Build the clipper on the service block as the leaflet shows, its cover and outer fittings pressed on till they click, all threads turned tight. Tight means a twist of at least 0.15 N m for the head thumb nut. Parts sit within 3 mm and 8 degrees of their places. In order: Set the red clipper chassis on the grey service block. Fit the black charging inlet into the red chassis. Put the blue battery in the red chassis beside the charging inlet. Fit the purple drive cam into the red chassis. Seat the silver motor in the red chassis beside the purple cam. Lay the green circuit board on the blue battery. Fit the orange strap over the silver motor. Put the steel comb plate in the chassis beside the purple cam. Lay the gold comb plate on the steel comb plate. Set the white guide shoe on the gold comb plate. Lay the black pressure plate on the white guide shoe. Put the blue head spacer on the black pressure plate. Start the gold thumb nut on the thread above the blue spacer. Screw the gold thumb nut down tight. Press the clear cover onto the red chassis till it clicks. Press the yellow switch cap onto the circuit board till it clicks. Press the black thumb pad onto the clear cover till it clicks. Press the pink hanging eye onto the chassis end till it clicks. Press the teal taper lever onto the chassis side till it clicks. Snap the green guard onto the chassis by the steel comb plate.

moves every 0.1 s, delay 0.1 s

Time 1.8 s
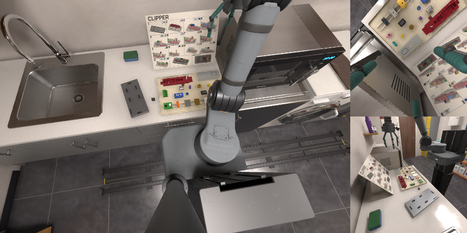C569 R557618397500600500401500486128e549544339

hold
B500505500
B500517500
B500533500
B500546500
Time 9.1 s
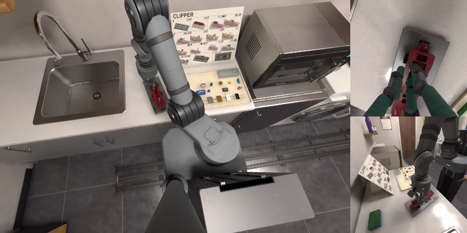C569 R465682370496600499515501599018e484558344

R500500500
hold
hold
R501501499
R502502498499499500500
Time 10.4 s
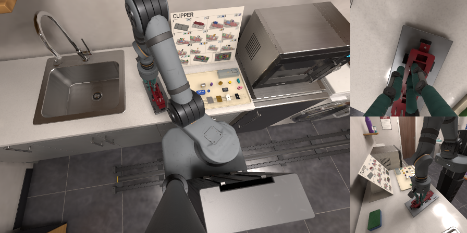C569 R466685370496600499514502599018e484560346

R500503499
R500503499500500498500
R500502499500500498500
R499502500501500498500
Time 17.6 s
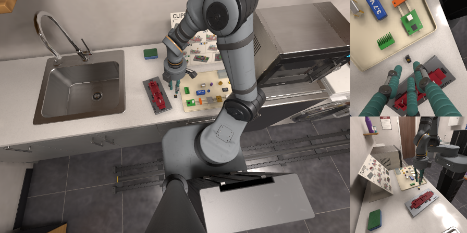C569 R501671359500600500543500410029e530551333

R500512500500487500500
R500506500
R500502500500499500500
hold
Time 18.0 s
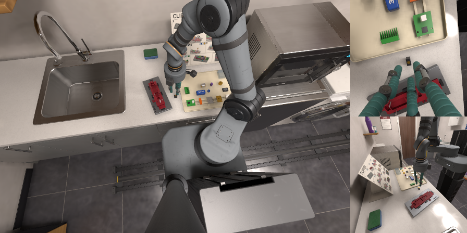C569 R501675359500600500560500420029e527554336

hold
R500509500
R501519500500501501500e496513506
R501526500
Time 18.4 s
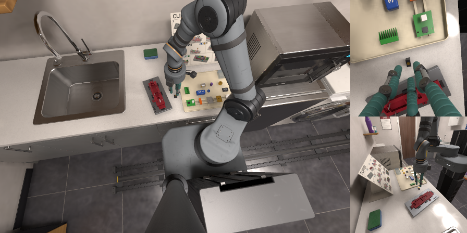C569 R501678359500600500560500420029e526555337

R500528500501501500500
R500522500501501500500
R499513500500501501471
R500505500
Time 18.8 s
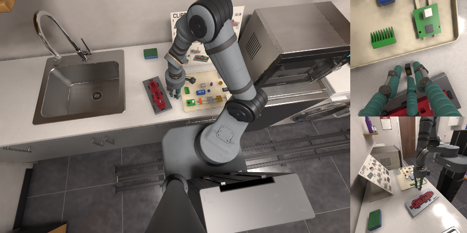C569 R501688359500600500558500419029e522562340

R501501500500500500500
hold
hold
hold
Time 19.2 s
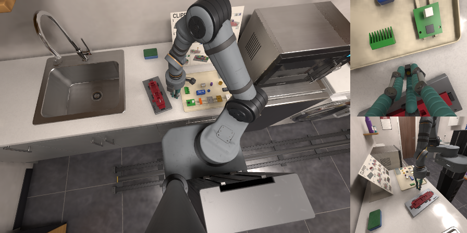C569 R501689359500600500558500419016e522563341

hold
hold
R500498500
R500491500
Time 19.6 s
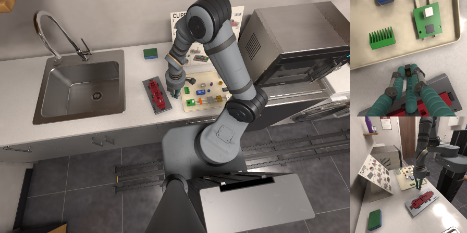C569 R501689359500600500558500419015e522562341

R500481500
R500466500
R497454501500499500500
R481459510501495501500
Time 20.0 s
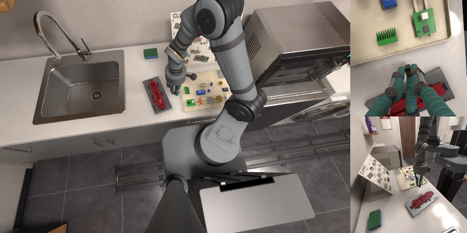C569 R501677359499600501558501419015e526556337

R463472521503491502500
R451486529504489502500
R446496532504488503500
R446503531504488504500
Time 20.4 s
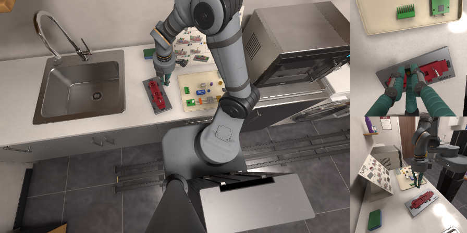C569 R485666369496600504569506428015e523553336

R450508528505489504500
R465520520504492504500
R482530511
R494526504
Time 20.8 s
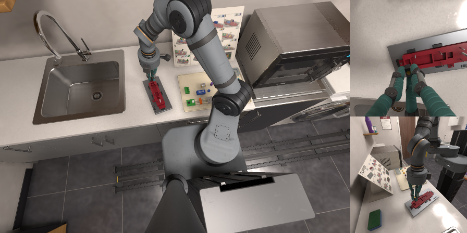C569 R467673379491599507578511438015e510561344

R499517501501500501500
R501508500
hold
hold
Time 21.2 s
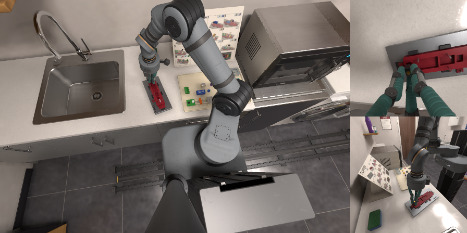C569 R466679380490599508578513439015e507566347

hold
R499503499500501500500
R499506499499502500500
R499506499
R500505500e502505500
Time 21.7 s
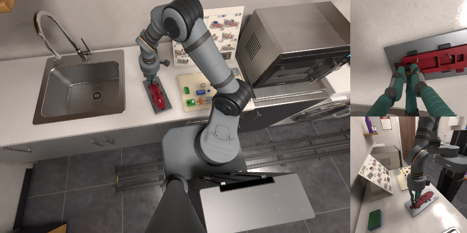C569 R465681379490599508577512437015e506567347

R501503500
R501502500
R500502500499500498500
R499503500497500496500
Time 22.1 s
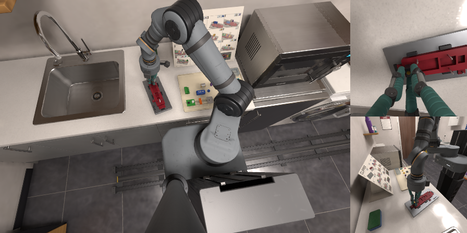C569 R466682379491599507577512437015e506568347

R498503501496500494500
R499504502496500494500
R499504501497500496500
R499503500498500498500
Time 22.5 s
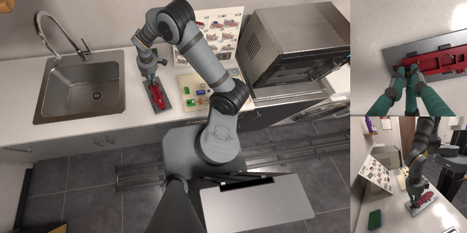C569 R465684380499600501577502437015e502571350

R500501500
hold
hold
R500501500500500499510
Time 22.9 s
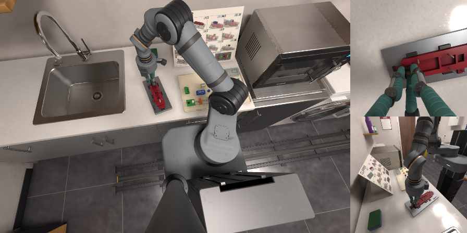C569 R465684380499600500577501437015e500572351

R500501500500500499508
hold
hold
R500495500
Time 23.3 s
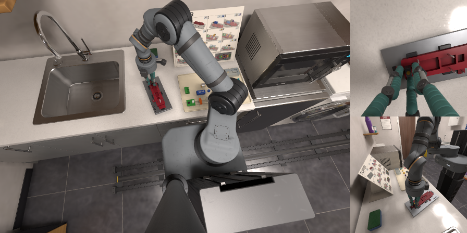C569 R465684380500600500577500437023e500573351

R500487500
R503475500500501500500
R508461499500503500500
R523463496500506500531
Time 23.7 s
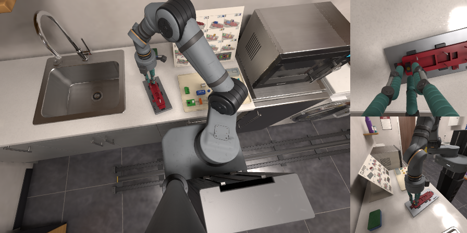C569 R466676380500600500577500436023e502569350

R543477493500511500500
R557492491499515500500
R561500490499517500500
R561504490499517500500
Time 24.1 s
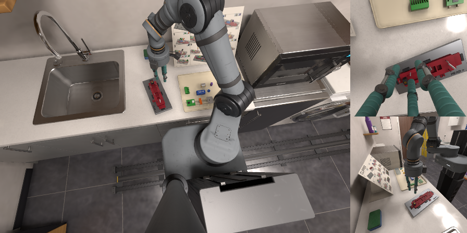C569 R485668376500600501564501423043e516558344

R559504490499517500500
R560504490499518499500
R560505490499518499500
R560506490500517499500
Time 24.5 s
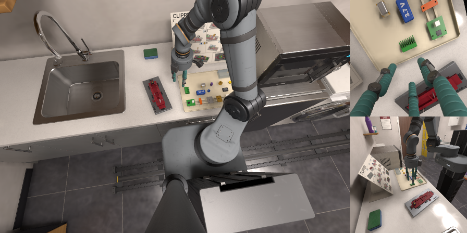C569 R512670372499600500540501408054e534553340

R559508490500516499500
R552514491499514499500e530503497
R540520494499510500500
R526521496500507500500
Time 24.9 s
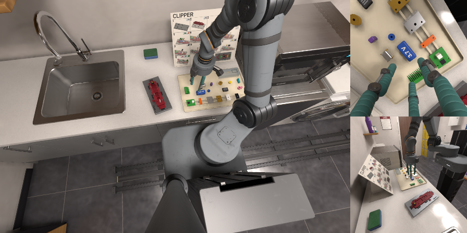C569 R536675368499600500519500402054e549552337

R511517499
R502511500
hold
hold
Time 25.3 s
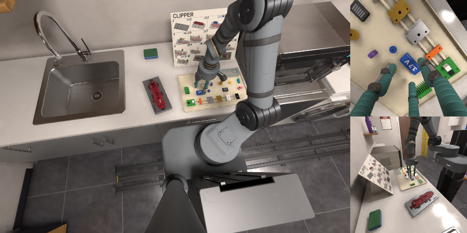C569 R541681367499600500514500401054e552555340

hold
R500505500
R499510500
R499513500
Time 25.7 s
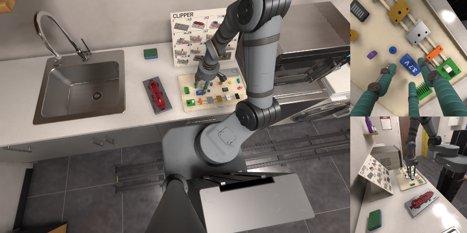C569 R541683367500600500514500401054e552556341

R500513500
R500510500
R500506500500500500460
R500503500500500500460
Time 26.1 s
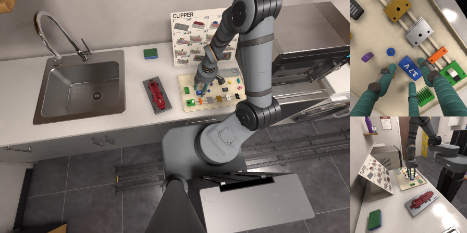C569 R541688367500600500514500401054e550560345

R500501500500500500460
R500500500500500500460
R500500500500500500460
hold
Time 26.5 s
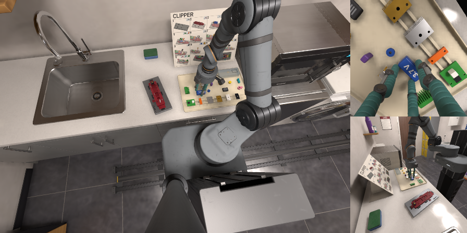C569 R541688367500600500515500401040e550560345

hold
hold
R500498500
R500492500
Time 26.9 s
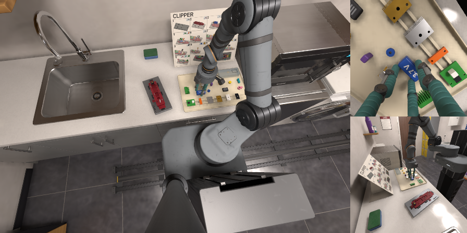C569 R541688367500600500514500401039e550560345

R499483500500501500500
R495468500500506500500
R487458501500512499500
R470463502500519499500
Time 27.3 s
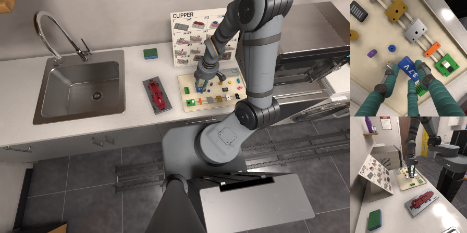C569 R539678367500600501508501400039e551555340

R452474503499526500500
R443486504499530500500
R440493504500532500500
R441496503500533500500
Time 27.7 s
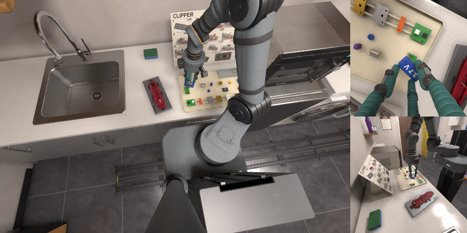C569 R519667368501600500468500405039e543549336

R441496503500534501500
R441497504501533501500
R441499504501532501500e464512506
R441502504501530501500e462516507
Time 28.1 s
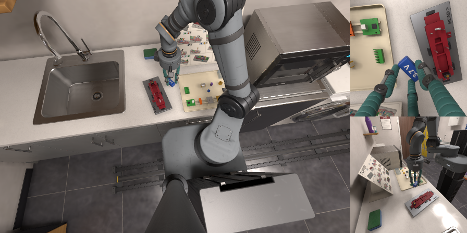C569 R492666370501600500426501433039e525553339

R446507503501525501500
R461517502501517501500
R478525501500510501500
R492523501
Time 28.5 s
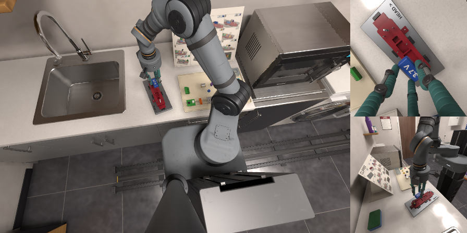C569 R472671371502600500408501461039e509560343

R499515501
R501507501
R501502500
hold
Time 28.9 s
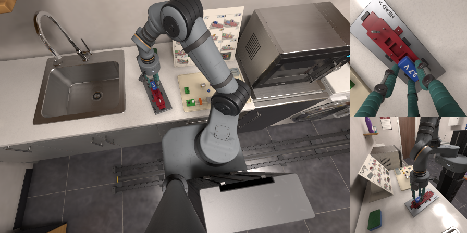C569 R470677372500600500407500463039e505564345

hold
R501503501
R501507501500501500500
R500508501
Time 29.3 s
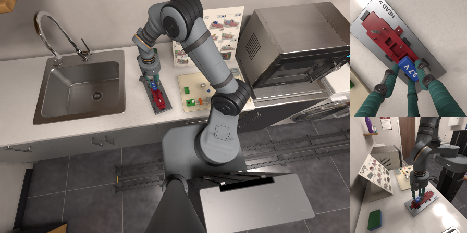C569 R471678372500600500407500463039e505565345

R500508500
R500506500
R500505500
R500504500
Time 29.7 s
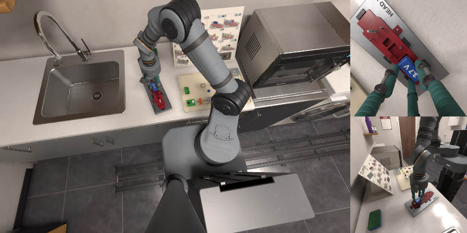C569 R471681372500600500407500463039e504567346

R500504500
R500505500
R500507500
R500507500
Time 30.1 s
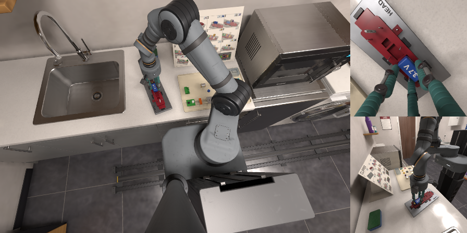C569 R471684372500600500407500463039e504568347

R500508500
R500511500
R500514500
hold
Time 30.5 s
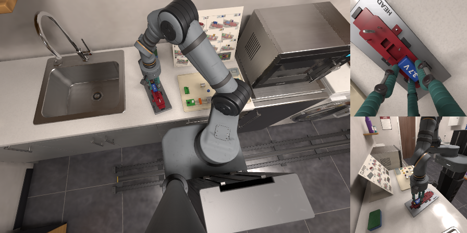C568 R470684373500600500407500463039e503569348

hold
R500510500
R500506500
R500503500
R500501500500500499510
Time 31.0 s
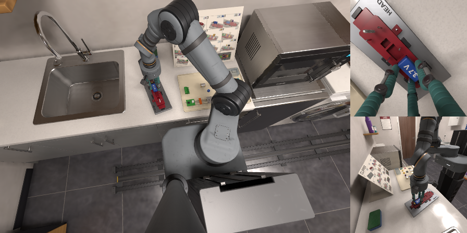C569 R470684372500600500407500463039e503568347

R500501500500500499509
hold
hold
R500498500
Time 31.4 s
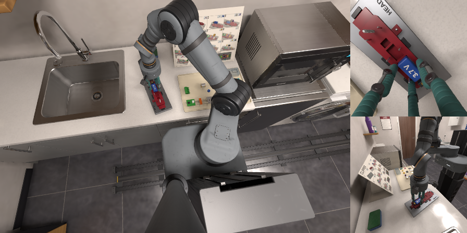C569 R471684372500600500407501463048e503568347

R500490500
R502480500500499500480
R513469501
R527464503500498500500
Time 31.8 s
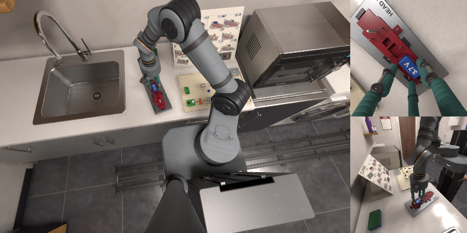C569 R471680372500600500407501463045e505565346

R545475506500496500500
R559490508499494500500
R564501508499494500500
R565504508500494499500
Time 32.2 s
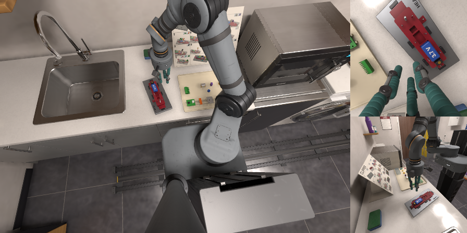C569 R489669374500600501410500457028e521556343

R566504507500493499500
R564504507500493500500e542498499
R564504508500494500500
R565504508500494499500
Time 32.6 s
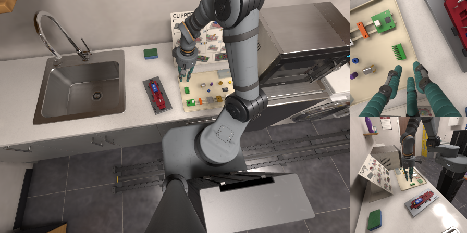C569 R518671377499600501414500448028e540554342

R565506508499494499500
R562508508499494499500
R554513507500495499500
R543517505501496499500
